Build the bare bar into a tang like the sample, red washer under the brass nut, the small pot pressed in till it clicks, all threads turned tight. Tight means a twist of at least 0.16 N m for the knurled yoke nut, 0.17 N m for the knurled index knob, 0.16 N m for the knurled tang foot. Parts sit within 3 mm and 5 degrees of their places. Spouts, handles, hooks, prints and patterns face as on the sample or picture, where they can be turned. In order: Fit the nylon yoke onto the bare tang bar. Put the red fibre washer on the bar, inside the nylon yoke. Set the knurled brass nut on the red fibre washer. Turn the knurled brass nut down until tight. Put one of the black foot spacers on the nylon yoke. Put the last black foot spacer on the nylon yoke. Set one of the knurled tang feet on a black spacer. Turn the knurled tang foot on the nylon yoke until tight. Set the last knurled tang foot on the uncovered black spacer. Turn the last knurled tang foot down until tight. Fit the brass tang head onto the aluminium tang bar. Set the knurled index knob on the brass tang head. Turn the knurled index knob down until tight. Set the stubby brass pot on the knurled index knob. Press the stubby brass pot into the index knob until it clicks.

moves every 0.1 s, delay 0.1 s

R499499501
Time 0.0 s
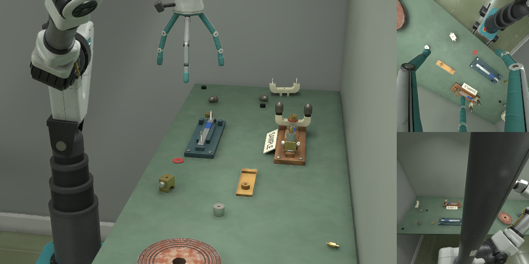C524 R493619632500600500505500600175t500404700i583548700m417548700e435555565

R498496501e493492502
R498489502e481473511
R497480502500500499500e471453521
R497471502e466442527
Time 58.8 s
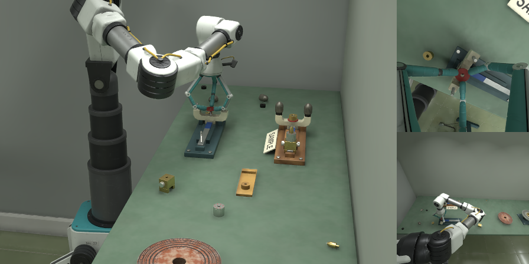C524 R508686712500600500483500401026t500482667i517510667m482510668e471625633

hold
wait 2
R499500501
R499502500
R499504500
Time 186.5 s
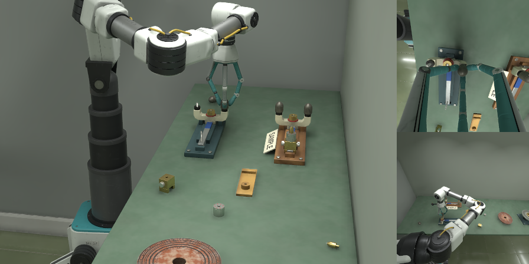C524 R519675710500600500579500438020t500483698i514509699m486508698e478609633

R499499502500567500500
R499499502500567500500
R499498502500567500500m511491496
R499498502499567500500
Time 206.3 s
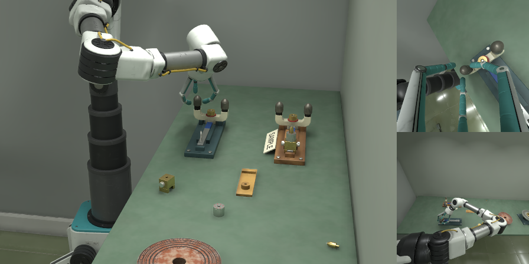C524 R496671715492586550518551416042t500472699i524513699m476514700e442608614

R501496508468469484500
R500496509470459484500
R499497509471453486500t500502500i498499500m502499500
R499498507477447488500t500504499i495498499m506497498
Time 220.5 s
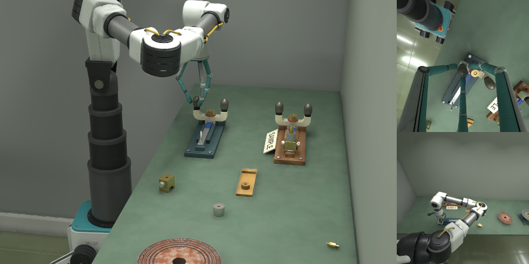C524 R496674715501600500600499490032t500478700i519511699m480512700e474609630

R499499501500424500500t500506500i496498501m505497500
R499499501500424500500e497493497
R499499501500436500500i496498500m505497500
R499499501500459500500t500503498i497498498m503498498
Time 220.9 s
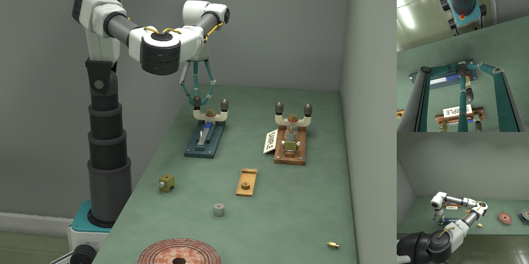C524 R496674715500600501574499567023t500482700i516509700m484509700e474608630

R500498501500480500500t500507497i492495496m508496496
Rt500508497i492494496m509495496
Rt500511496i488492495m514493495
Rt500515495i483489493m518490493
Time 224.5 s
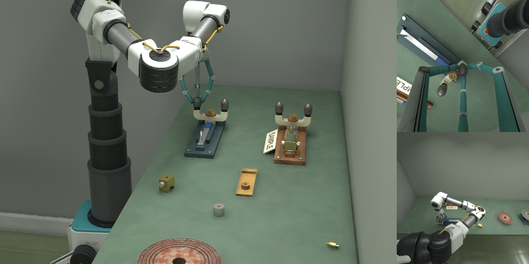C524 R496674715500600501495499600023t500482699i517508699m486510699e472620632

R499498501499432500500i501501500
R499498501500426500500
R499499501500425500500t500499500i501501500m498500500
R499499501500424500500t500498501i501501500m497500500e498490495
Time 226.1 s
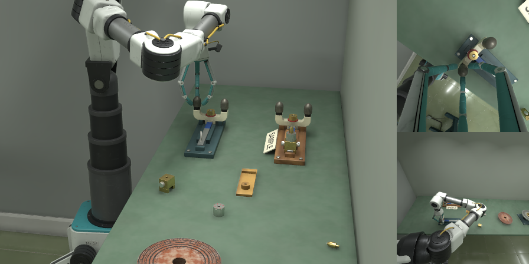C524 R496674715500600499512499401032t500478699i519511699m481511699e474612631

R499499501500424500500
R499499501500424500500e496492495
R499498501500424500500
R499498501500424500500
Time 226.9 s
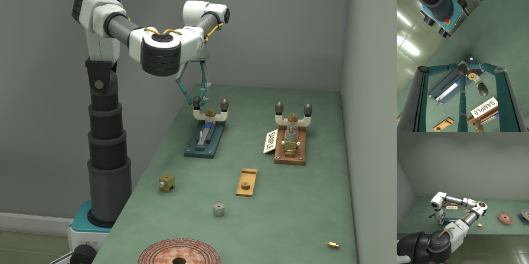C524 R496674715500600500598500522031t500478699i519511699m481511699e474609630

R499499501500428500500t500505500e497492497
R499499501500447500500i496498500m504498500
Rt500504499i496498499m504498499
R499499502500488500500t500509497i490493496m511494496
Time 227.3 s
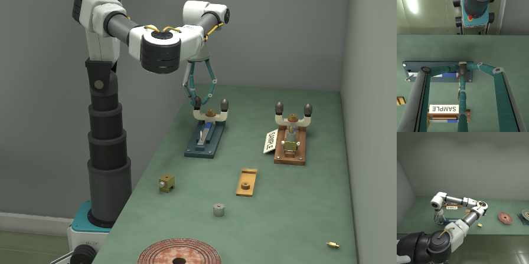C524 R496674715500600500559500581023t500482700i515510699m485509699e474607630

Rt500514495i485490494m516491494
Rt500510496i489492495m512493495
hold
R499499501500512500500i490492496
R499499501500534500500
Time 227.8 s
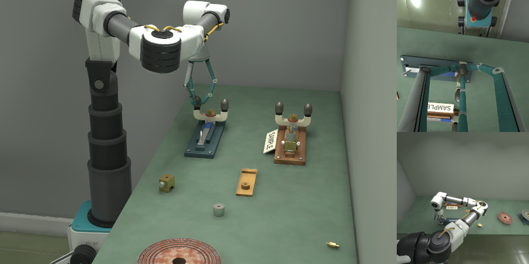C524 R496674715500600500554500584020t500484699i513509698m486508699e474607630

R499498501500556500500
R499498502500569500500
R499498502500574500500
R499498502500575500500
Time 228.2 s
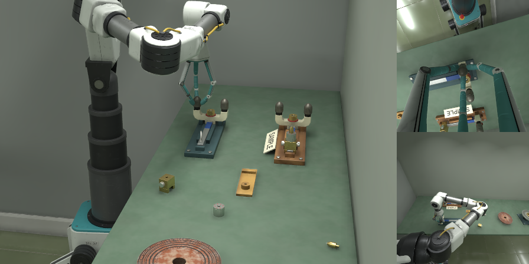C524 R496674715500600500587500550020t500483698i514508698m487509698e474608630

R499499502500576500500t500512496i487491495m512491495
R499498502500576500500t500513496i485490494m514489494e497503499
R499499502500576500500t500515495i483489493m516488493
R499498502500576500500
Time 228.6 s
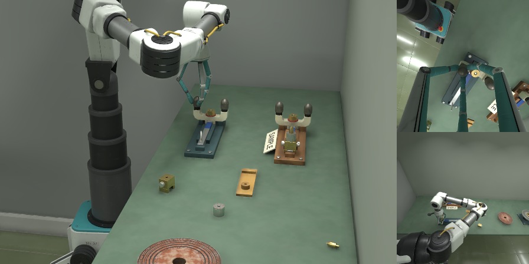C524 R496674715500600500595500470019t500484698i514508698m486508698e474610630

R499499502500576500500
R499498502500576500500i484488493
R499498502500576500500
R499499502500576500500e496503498
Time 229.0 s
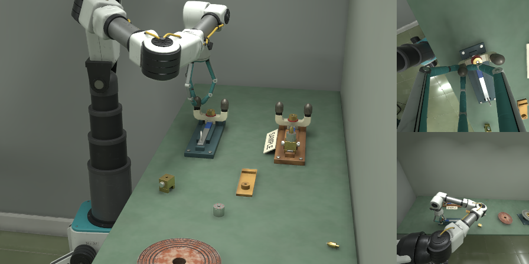C524 R496674715500600500542500409019t500484698i514508698m486508698e474612630

R499499502500576500500
R499499502500576500500
R500499502500576500500
R500499502500576500500
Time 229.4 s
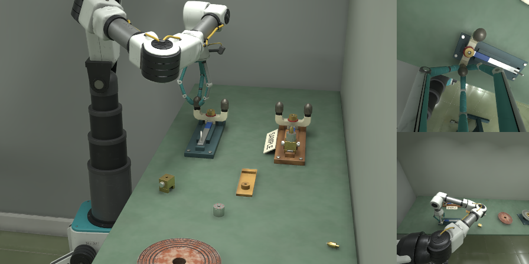C524 R496674715500600500461500408019t500484698i514508698m487509698e474613631

R500499502500576500500
R500499502500576500500m515487493
R499499502500576500500e495503498
R499499502500576500500
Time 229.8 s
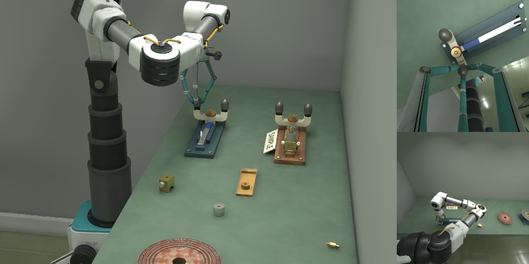C524 R496674715500600500403500477019t500484698i514508698m487508698e473616631

R499499501500576500500
R499499501500576500500
R499499501500576500500
R499499501500576500500t500513496i485490493m512488494
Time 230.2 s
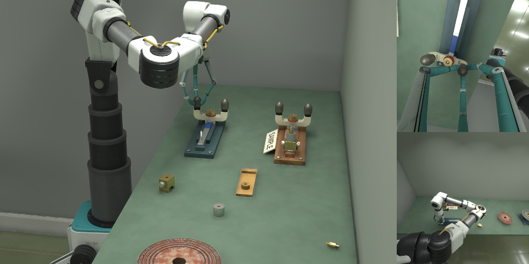C524 R496674715500600501412499548019t500484698i514508698m487508698e473617631

R500499501500576500500t500506498i492495497m506494497
R499499501500576500500t500501500i500500501m501500500e496505499
R499499501500551500500t500499500i501500500m500501500
R499499501500507500500t500499500i501501500m499501500
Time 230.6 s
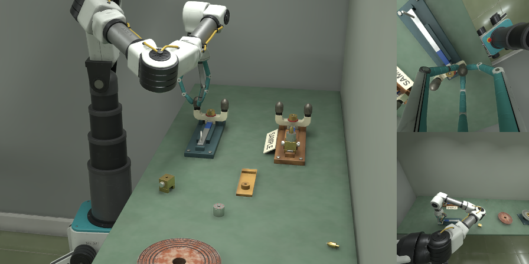C524 R496674715500600501476499597021t500483699i515508699m486509698e472620632

R499499501500464500500t500498500i501501500m498500500
R499499501500438500500i501501500
R500498501500428500500
R499499501499425500500
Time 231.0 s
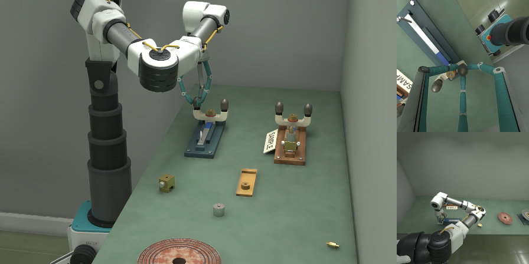C524 R496674715500600501465499594025t500480699i517510699m484510698e472619632

R499499501499425500500t500499500i501501500m498501500
R499499502500424500500e499490496
R499499502500424500500t500499500i501501500
R499499501500424500500t500499501i501501501m498501501
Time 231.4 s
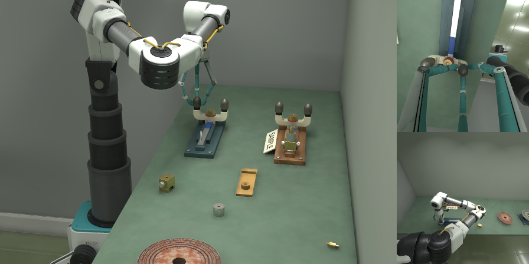C524 R496674715499600500408499538028t500480699i518510699m483510699e473617631

R499499501500424500500t500499501
R499499501500424500500t500499500
R499499501500424500500t500499500i501500500
R499499501500424500500
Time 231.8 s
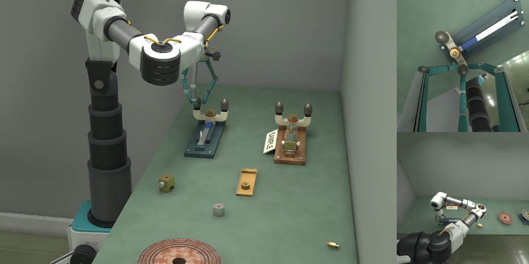C524 R496674715499600500415499448031t500478699i519511700m481511699e474615631

R499499501500424500500
R499498502500424500500e498491495
R499499502500424500500
R499499501500424500500
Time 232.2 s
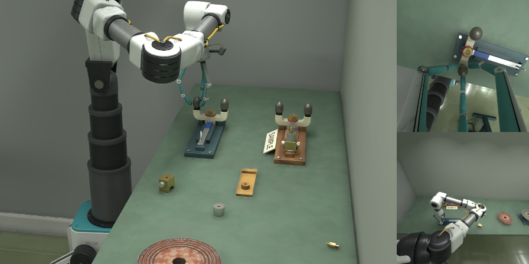C524 R496674715499600499471499404032t500478700i520511700m481511699e474613631

R499499501500424500500
R499499501500424500500
R499499501500424500500
R499499501500424500500
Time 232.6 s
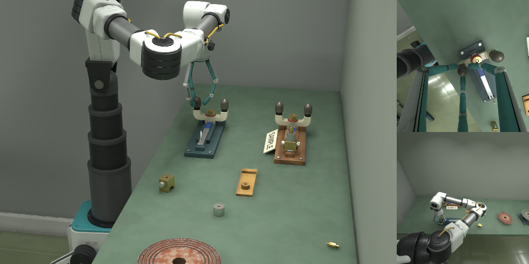C524 R496674715500600499552499414032t500478700i520511700m481511699e474611631

R499498501500424500500e496492495
R499499501500424500500
R499499501500424500500
R499499501500425500500
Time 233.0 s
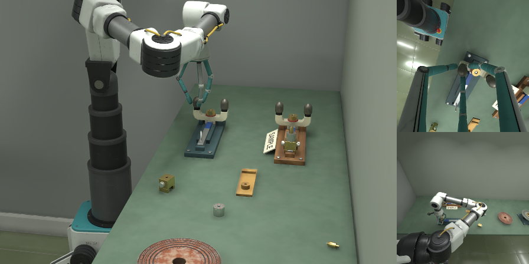C524 R496674715501600500600499491032t500478700i520511700m481511699e474609630

R499499501500425500500t500505500i495497500m504497500
R499499501500424500500
R499499501500436500500t500505500i495497500m504497500e497493498
R500499501500458500500t500503499i496498499m504498499
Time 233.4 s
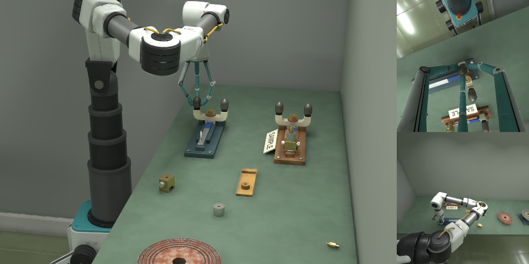C524 R496674715500600501580499560024t500481700i516509700m484509699e474608629

Rt500508497i490494496m511495496
R499499502t500512495i485490493m516493493
Rt500511496i486491494m515494494
Rt500512496i485489493m517492494
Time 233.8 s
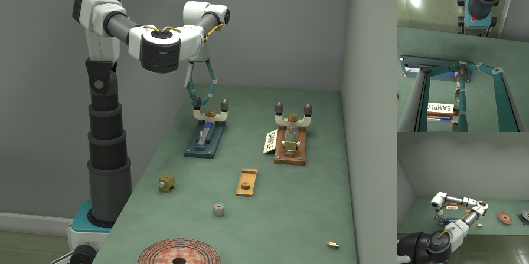C524 R496674715500600501554499584020t500484699i514509699m485507699e474607629

Rt500513496i484489493m517492494
Ri484488493m518491493
hold
R498497502t500514496i483488493m519491493
Rt500514495i483487492
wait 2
R499498502500523500500
R499498502500546500500
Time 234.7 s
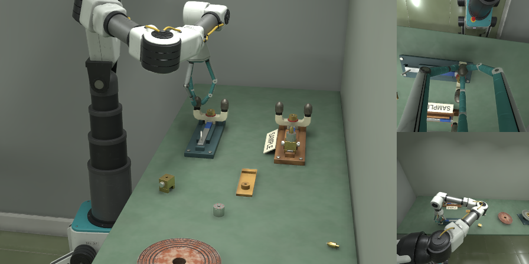C524 R496674715500600501554499584019t500484698i513508699m486508699e474607629

R499498502500566500500
R498498502500573500500
R499498502500576500500
R499498503500577500500
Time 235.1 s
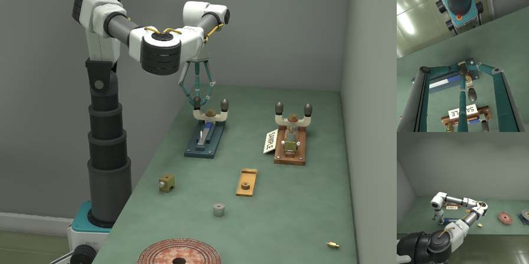C524 R496675715500600500591500542019t500484698i514508699m486508699e474608630

R499498503500577500500e498503499
R499498503500577500500
R499498503500577500500m519489492
R499498503500577500500
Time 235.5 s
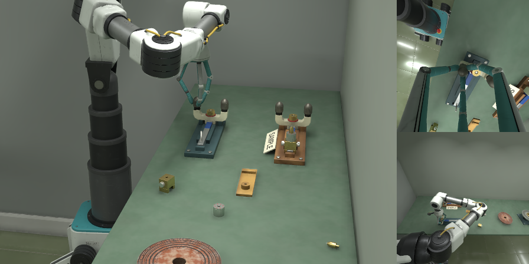C524 R496675715500600500592500461019t500484698i514508699m486508699e474610630

R499498503500577500500
R499498503500577500500
R500498502500577500500
R500498502500574500500e495503497
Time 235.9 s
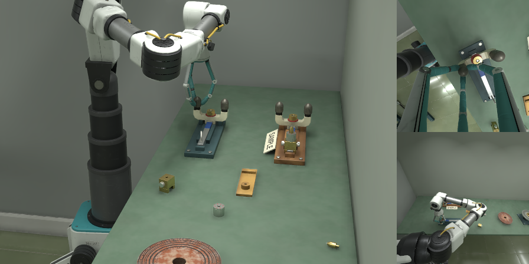C524 R496675715500600500533500406019t500485698i514508699m486508699e474612631

R500498502500564500500
R500498502500552499500i480488492
R500498502500543499500
R500498502500538500500
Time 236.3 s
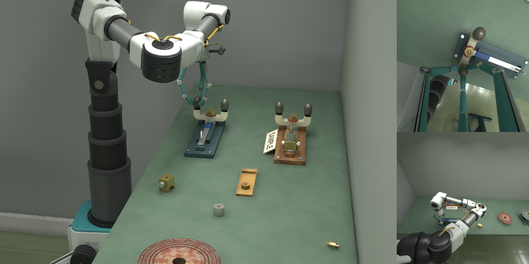C524 R496675715499600500461500408019t500485698i515508699m487508698e474613631

R500498502500537500500
R500498502500536500500
R499498501500536500500t500512496i480489492m517488493
R499498501500535500500
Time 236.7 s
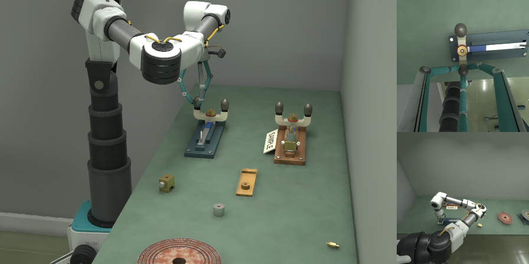C524 R496675715499600500427499431019t500485698i515508699m487508698e474614631

R499498501500535500500
R499498501500535500500i478489491m516489493
R499498501500535500500
R499498501500535500500
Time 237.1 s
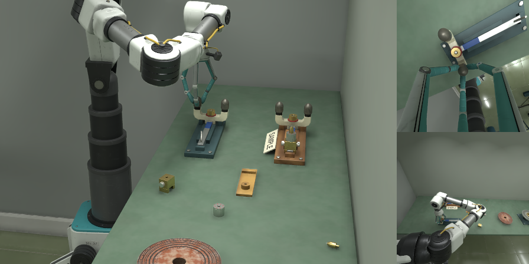C524 R496674715499600500405499469019t500484698i515507699m487507698e473616631

R499498501499535500500e496500496
R499498501499536500500
R499498501499536500500
R499499501500536500500i478491491
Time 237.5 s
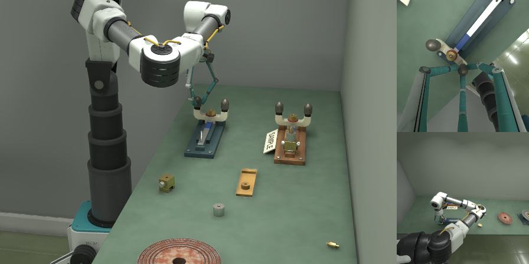C524 R496674715499600500400499507019t500484698i515507699m487507698e473616631

R499499501500535500500
R498498501500535499500
R498498501500535499500
R498498501500534500500i477494492m514487493
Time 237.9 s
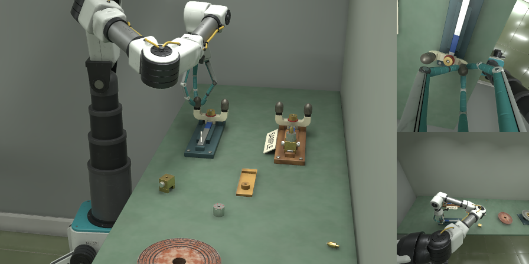C524 R496675715499600500408499540019t500484698i516506699m488508698e473617631

R498498501500528500500
R499498501500522500500t501513496i475496492m511485494
R499498501500516500500
R499498501500514500500t501513496i474497491m510484494
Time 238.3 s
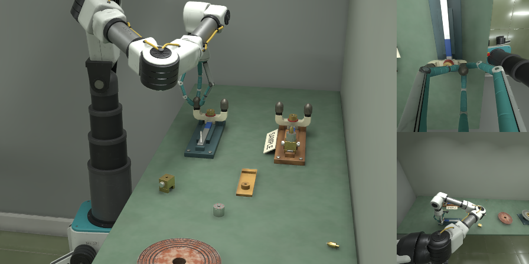C524 R496675715500600501426499567019t500484698i517505699m490509698e473618631

R499499501500496500500
Rt501513496i473498491m509483494
hold
hold
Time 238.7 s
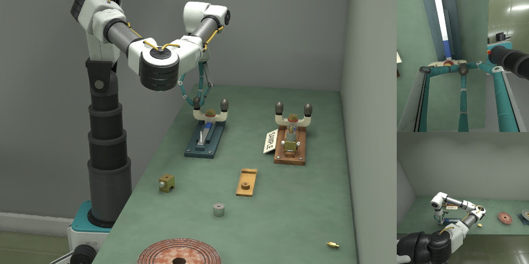C524 R496675715500600501427499568019t500484698i517506699m489508698e472619631

hold
R499498501500506500500t501516495i469495488m514481492
R499498501500510500500t501519494i465493486m518479490
R499498501500514500500t501520493i464493485m518478489
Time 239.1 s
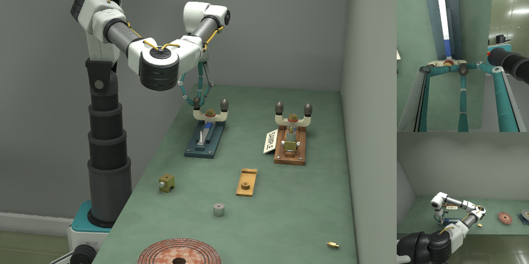C524 R496675715500600501426499568019t500484698i516506699m489508698e472619631

R498498501500515500500t501520493
R498498502t502519493i465494486
Rt502519493i465495486m517478489
Rt502519493
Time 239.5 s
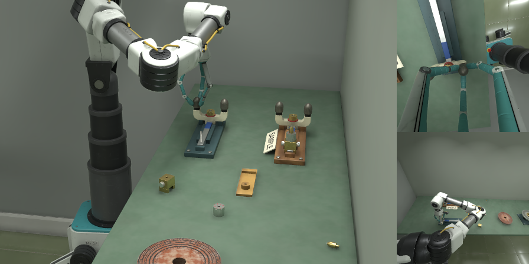C524 R496675715500600501436499577018t500484698i516506699m489508698e472619631

Rt502519493i464496486m516477489
Rt502519493
Rt502519493m517476489
Rt501510497i482496494m509489495
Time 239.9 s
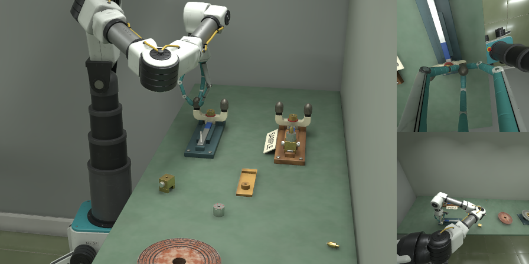C524 R496675715500600501438499578018t500484698i517506699m489508698e472619632

Rt500501500i500500501m501500500
Rt500499500i501501500m499500500
Rt500499500i500502500m498500500
Rt500498500i500502499m497500500
Rt500498500i501502500m497501500
Rt500494500i503504500m493503501
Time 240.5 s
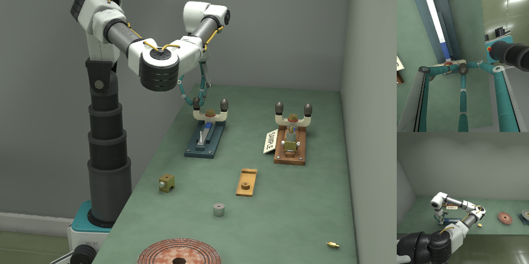C524 R496675715500600501438499579025t500481699i520507699m487509698e472619632

Rt500493500i502504500m493503501
Rt500495501
Rt500500501i500502500
Rm499501500
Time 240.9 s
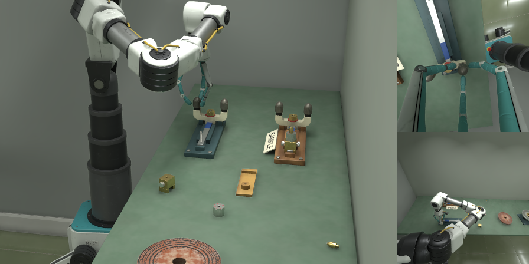C524 R496675715500600501438499579036t500475700i521512699m479512699e472619632

Rt500501500
Rm499500500
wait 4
R500500500
hold
hold
R499499501
hold
